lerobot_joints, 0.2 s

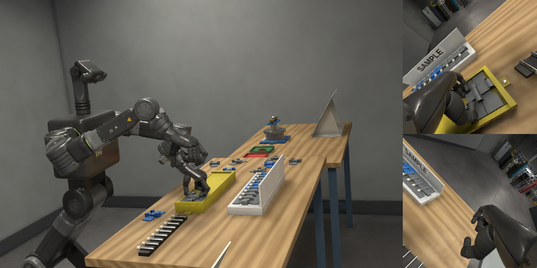R joints 94 55 -65 70 79 -78 4, 602 -401 231, 0 0 -100, 99 17 0, 21, tips 17 22 106, 17 73 107, 6 44 74, -10 40 66, -22 39 60. L joints 80 4 -85 86 42 -83 79, 509 -100 31, -1 -2 -100, -100 8 1, 15, tips 17 -25 108, 18 -66 108, 6 -45 63, -10 -42 56, -22 -42 51. Torso joints 291. Base. Camera 1077 -1671 580, -31 93 -18, 95 30 -11
{"right_j1.pos": 93.8, "right_j2.pos": 54.5, "right_j3.pos": -65.0, "right_j4.pos": 70.5, "right_j5.pos": 78.7, "right_j6.pos": -77.8, "right_j7.pos": 4.1, "right_grip.pos": 22, "right_thumb_x.pos": 16.9, "right_thumb_y.pos": 21.7, "right_thumb_z.pos": 106.2, "right_index_x.pos": 16.6, "right_index_y.pos": 72.7, "right_index_z.pos": 107.3, "right_middle_x.pos": 6.0, "right_middle_y.pos": 43.6, "right_middle_z.pos": 74.1, "right_ring_x.pos": -9.7, "right_ring_y.pos": 40.0, "right_ring_z.pos": 66.1, "right_little_x.pos": -21.5, "right_little_y.pos": 39.4, "right_little_z.pos": 59.8, "left_j1.pos": 79.6, "left_j2.pos": 3.9, "left_j3.pos": -85.5, "left_j4.pos": 86.2, "left_j5.pos": 41.7, "left_j6.pos": -83.3, "left_j7.pos": 78.5, "left_grip.pos": 16, "left_thumb_x.pos": 17.2, "left_thumb_y.pos": -25.2, "left_thumb_z.pos": 107.8, "left_index_x.pos": 17.9, "left_index_y.pos": -66.0, "left_index_z.pos": 108.3, "left_middle_x.pos": 6.4, "left_middle_y.pos": -45.1, "left_middle_z.pos": 62.9, "left_ring_x.pos": -10.1, "left_ring_y.pos": -42.1, "left_ring_z.pos": 56.2, "left_little_x.pos": -22.1, "left_little_y.pos": -41.9, "left_little_z.pos": 51.2, "t1.pos": 290.7, "forward.pos": 0.0, "left.pos": 0.0, "turn_left.pos": 0.0}

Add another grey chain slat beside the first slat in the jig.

{"right_j1.pos": 93.8, "right_j2.pos": 54.6, "right_j3.pos": -65.0, "right_j4.pos": 70.5, "right_j5.pos": 78.6, "right_j6.pos": -77.9, "right_j7.pos": 4.2, "right_grip.pos": 23, "right_thumb_x.pos": 16.9, "right_thumb_y.pos": 21.4, "right_thumb_z.pos": 106.3, "right_index_x.pos": 16.8, "right_index_y.pos": 73.0, "right_index_z.pos": 107.1, "right_middle_x.pos": 6.0, "right_middle_y.pos": 44.3, "right_middle_z.pos": 74.1, "right_ring_x.pos": -9.7, "right_ring_y.pos": 40.0, "right_ring_z.pos": 66.6, "right_little_x.pos": -21.2, "right_little_y.pos": 39.6, "right_little_z.pos": 59.4, "left_j1.pos": 79.6, "left_j2.pos": 3.9, "left_j3.pos": -85.5, "left_j4.pos": 86.3, "left_j5.pos": 41.8, "left_j6.pos": -83.4, "left_j7.pos": 78.6, "left_grip.pos": 20, "left_thumb_x.pos": 16.2, "left_thumb_y.pos": -23.2, "left_thumb_z.pos": 106.8, "left_index_x.pos": 17.1, "left_index_y.pos": -69.8, "left_index_z.pos": 108.2, "left_middle_x.pos": 6.4, "left_middle_y.pos": -45.1, "left_middle_z.pos": 68.9, "left_ring_x.pos": -10.1, "left_ring_y.pos": -40.1, "left_ring_z.pos": 62.2, "left_little_x.pos": -22.1, "left_little_y.pos": -40.9, "left_little_z.pos": 55.2, "t1.pos": 290.7, "forward.pos": 0.0, "left.pos": 0.0, "turn_left.pos": 0.0}
